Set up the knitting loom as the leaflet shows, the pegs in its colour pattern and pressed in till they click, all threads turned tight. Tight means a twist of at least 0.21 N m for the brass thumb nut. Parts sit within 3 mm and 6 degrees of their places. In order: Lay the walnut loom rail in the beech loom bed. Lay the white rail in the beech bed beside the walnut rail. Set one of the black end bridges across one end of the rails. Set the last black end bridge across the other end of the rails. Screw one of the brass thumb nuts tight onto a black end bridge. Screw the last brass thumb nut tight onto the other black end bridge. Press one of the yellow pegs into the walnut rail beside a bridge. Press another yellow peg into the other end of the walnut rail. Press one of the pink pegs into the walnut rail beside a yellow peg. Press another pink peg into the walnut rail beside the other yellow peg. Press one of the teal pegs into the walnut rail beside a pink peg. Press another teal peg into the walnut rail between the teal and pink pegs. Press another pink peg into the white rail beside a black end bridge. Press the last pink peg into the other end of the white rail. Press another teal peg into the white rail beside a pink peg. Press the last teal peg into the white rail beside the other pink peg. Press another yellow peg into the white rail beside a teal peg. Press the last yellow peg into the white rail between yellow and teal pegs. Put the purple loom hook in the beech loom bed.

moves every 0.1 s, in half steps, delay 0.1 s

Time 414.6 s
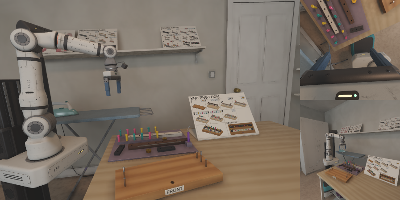C509 R446520447499600500472500404110e359448419

hold
R500496500
R500488500e500488500
R500476500e500474500
R500464500e500462500
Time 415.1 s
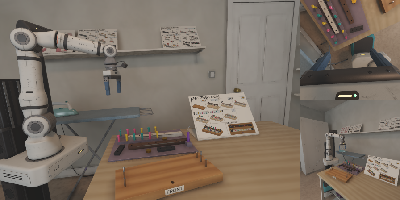C509 R446518448499600500472500404110e359447419

R500454500e500458500
R500444500e498456501
R500446500e498456501
R500454500e500456500
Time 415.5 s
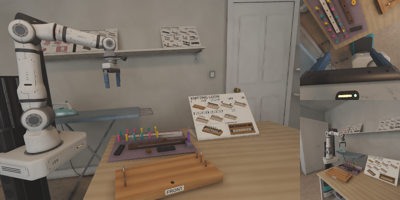C509 R446508448499600500472500404110e359439419

R500458500e500456500
R500458500e500456500
R500456500e500456500
R500456500e500456500
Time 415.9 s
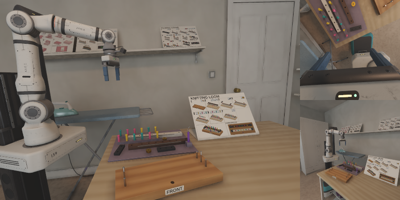C509 R446499448499600500472500404110e359430419

R500456500e500456500
R500456500e500456500
R500458500e500456500
R500458500e500456500
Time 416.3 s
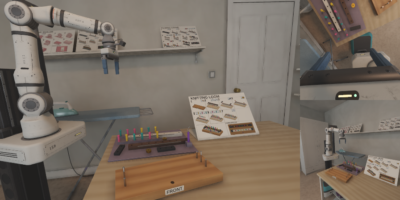C509 R446489448499600500472500404110e359420419

R500458500e500456500
R500456500e500456500
R500456500e500456500
R500460500e500456500
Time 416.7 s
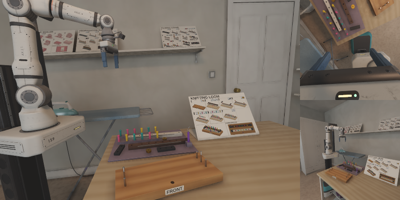C509 R446480448499600500472500404110e359411419

R498468501e500456500
R498480501e500470500
hold
hold
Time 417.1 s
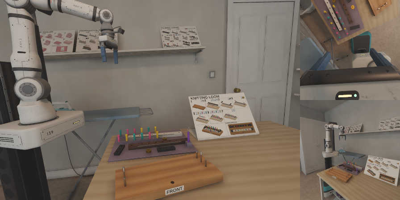C509 R446475448499600500472500404110e359403419

R502498499
hold
hold
B500500502
B503500511
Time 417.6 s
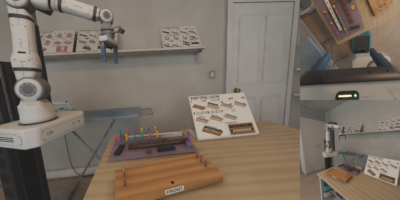C509 R446475448499600500472500404110e359403419

B509500528
B514501549
R502500501 B518501568
R499500502 B521501582
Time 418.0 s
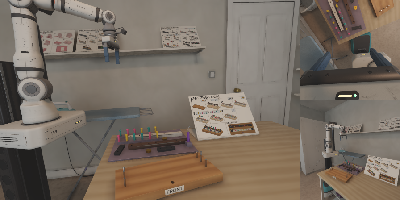C509 R449475453499600500477500403110e362403419

B522502588
R500500502 B521503588
R500500502 B516502579
B512503560
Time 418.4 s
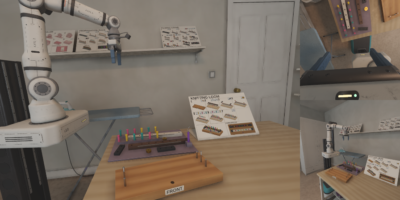C509 R450475469499600500495500400110e370403420

R498498498 B507506534
R506502502
hold
R494496494
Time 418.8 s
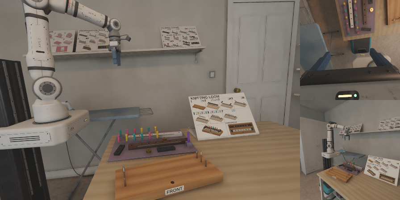C509 R449475475499600500502500400110e374403421

hold
hold
hold
hold
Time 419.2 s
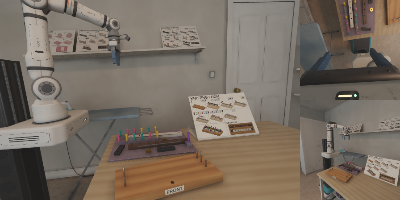C509 R448475475499600500502500400110e373403421

hold
hold
hold
B500500500 E492503
E471509
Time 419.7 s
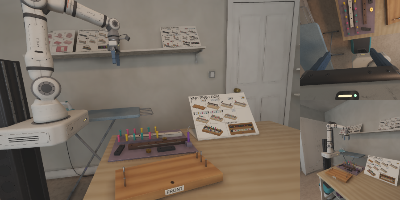C509 R448475475499600500502500400110e373403421

E447516
E435520
E447516
hold
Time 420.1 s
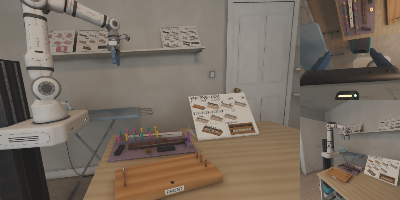C509 R448475475499600500502500400110e373403421

hold
hold
hold
hold
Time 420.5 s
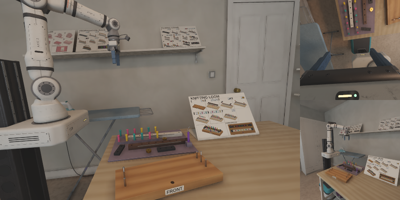C509 R448475475499600500502500400110e373403421

hold
R520510489
R543524475500498500477
R571540462
R589550451500496500460
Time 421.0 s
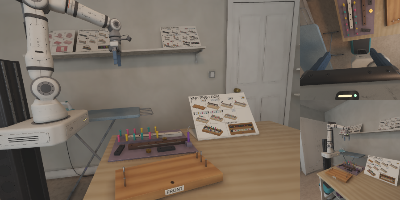C509 R452477473499600500503500400110e375403422

R599556444500496498460
R605558441500496498460
R605564441500496498460
R601570442500496498461
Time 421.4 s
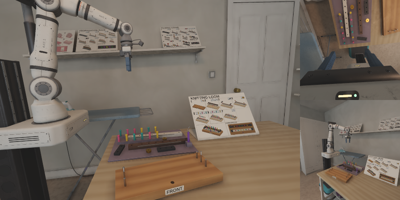C509 R471488461499600500505500400077e389405427

R592582448
R583592452498498499500
R570606460498496499500
R560616466
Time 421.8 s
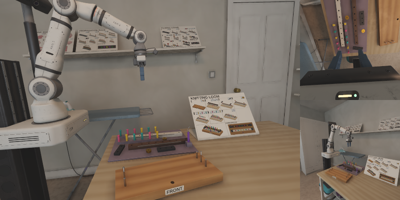C509 R491505450499600500507500400041e408410429

R549622473
R542626477
R533630483500498498500
R527632485
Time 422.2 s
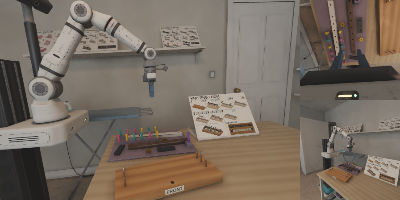C509 R502530444499600500509500400038e425419430

R520634489
R516634492
R513634495
R511630495
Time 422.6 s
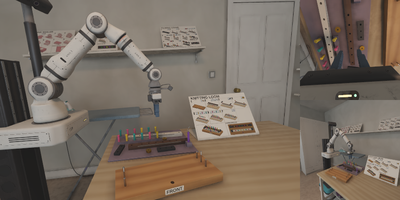C509 R506558441500600500510500400038e442433431

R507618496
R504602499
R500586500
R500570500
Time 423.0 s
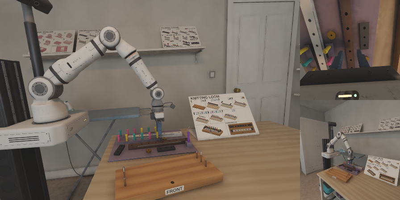C509 R508583440500600500510500400038e454448433

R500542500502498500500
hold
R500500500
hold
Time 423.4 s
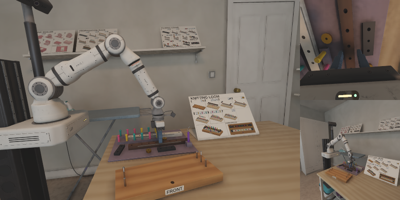C509 R508593440500600500510500401038e458455433

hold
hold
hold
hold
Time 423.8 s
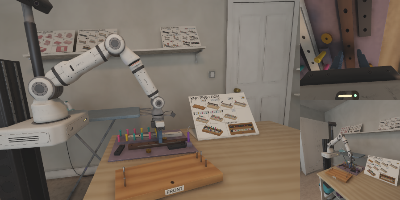C509 R508593440500600500510500401038e458455433

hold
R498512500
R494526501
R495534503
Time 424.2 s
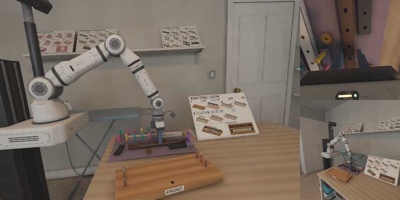C509 R508594441500600500510500401038e459456433

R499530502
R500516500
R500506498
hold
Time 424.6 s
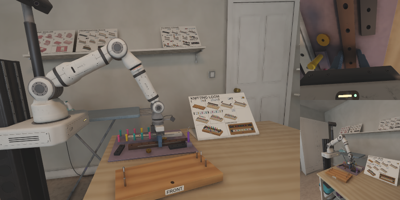C509 R507599441500600500510500401038e461460434

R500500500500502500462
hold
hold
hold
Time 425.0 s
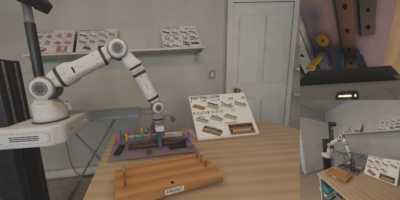C509 R507600441500600500510500400030e461460434

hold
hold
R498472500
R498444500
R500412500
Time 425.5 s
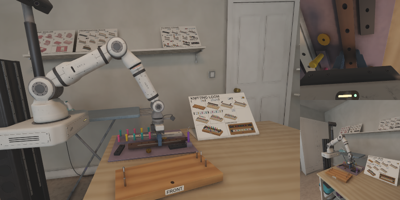C509 R507596441500600500510500400030e460459434

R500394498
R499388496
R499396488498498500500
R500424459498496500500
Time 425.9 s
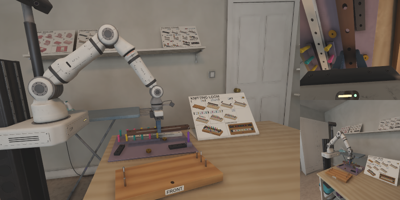C509 R507575440500600500510500400030e451444432

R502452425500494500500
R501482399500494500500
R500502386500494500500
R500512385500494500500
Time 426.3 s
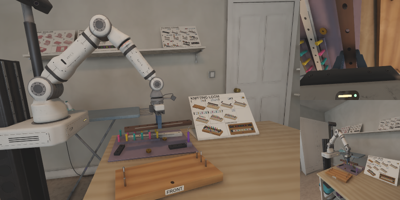C509 R507567424500600500514500401030e446437424

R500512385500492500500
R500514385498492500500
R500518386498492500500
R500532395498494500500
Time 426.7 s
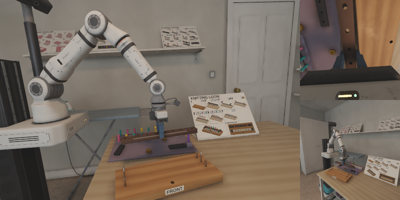C509 R507570400500600500520500402030e448439410

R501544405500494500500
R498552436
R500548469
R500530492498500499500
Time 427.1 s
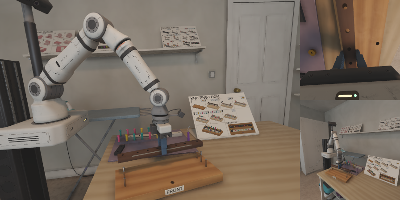C509 R507579383500600501523501403030e451446399

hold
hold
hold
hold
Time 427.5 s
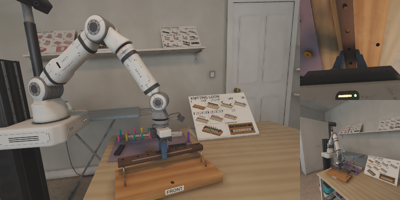C509 R507582383500600500523500403030e453449398

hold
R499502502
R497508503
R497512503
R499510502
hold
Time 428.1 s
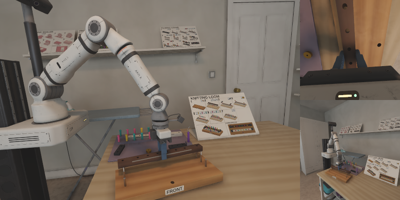C509 R507584383500600500523500403030e453450398

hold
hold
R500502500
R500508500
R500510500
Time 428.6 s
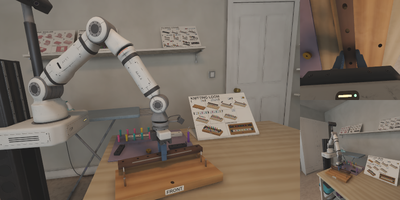C509 R507585383500600500523500403030e454450398

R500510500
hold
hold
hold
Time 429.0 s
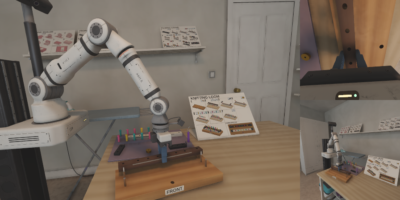C509 R507587383500600500523500403030e455452398

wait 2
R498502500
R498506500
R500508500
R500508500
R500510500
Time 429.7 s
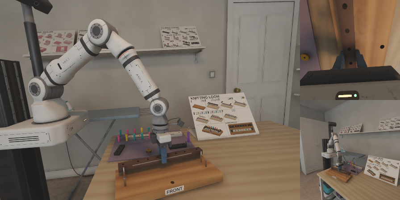C509 R507588383500600500523500403030e455453397

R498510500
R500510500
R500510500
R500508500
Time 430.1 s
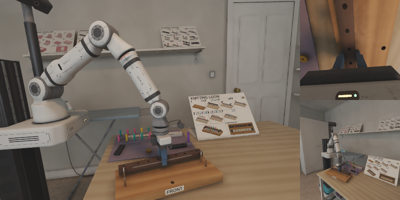C509 R507590383500600500523500403030e456454397

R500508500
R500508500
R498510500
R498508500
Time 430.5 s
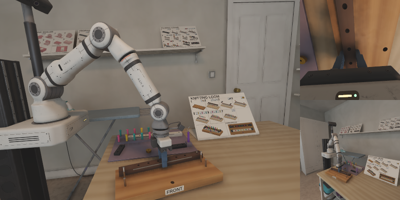C509 R507592383500600500523500403030e457456397

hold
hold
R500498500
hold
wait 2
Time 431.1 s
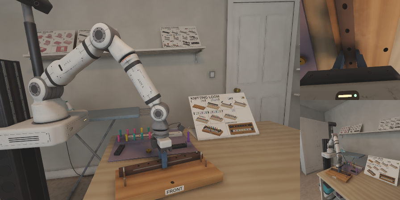C509 R507593383500600500523500403030e457456397

R500500500500500500512
hold
hold
hold
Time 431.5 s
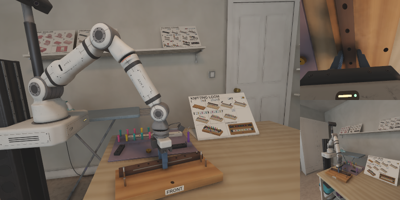C509 R507593383500600500523500403042e457456397

hold
R498484500
R498464500
R498452515500502500500
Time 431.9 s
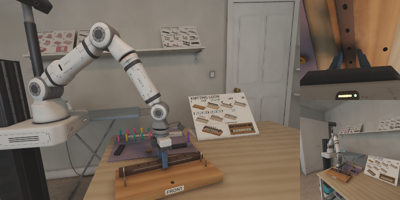C509 R507591383500600500523500403042e457456397

R496454540
R494466576500504500500
R491480605500506500497
R491490622500508500500
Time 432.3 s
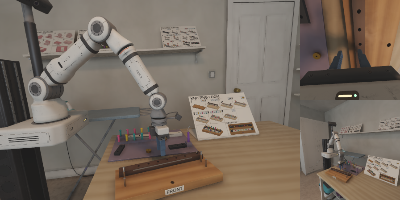C509 R506583394500600500521500402042e453448403

R491492628500508500500
R489492629502508501500
R489492629502508501500
R489492629502508500500
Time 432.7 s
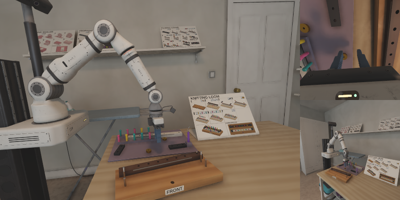C509 R504581421500600500515500401039e453445419

R489492630500508500500
R489492630500508500500
R489492629502508500500
R488494623502508500500
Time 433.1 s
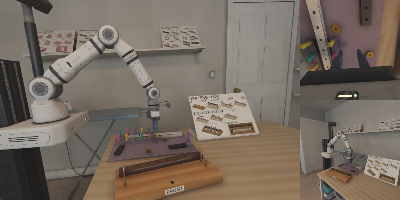C509 R502579448500600499509499400039e450444435

R490498616502508500500
R493512588
R497526552
R497526521500502502500
